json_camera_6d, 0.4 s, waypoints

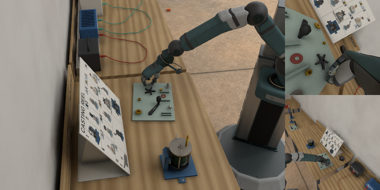R 32 -58 1493, -8 57 82, -95 20 -24, 10, tips 15 29 124, 15 65 126, 7 43 74. Base. Camera 969, 0 -75 -66
{"arm": {"position": [0.032, -0.058, 1.493], "rotation": [0.300, 0.796, -0.526, -0.950, 0.202, -0.236], "gripper": 0.010, "thumb": [0.015, 0.029, 0.124], "index": [0.015, 0.065, 0.126], "middle": [0.007, 0.043, 0.074]}, "base": [0.000, 0.000, 0.000]}

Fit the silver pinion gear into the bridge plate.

{"arm": {"position": [0.033, -0.057, 1.493], "rotation": [0.301, 0.795, -0.527, -0.950, 0.203, -0.236], "gripper": 0.001, "thumb": [0.015, 0.034, 0.124], "index": [0.016, 0.058, 0.126], "middle": [0.006, 0.043, 0.073]}, "base": [0.000, 0.000, 0.000]}
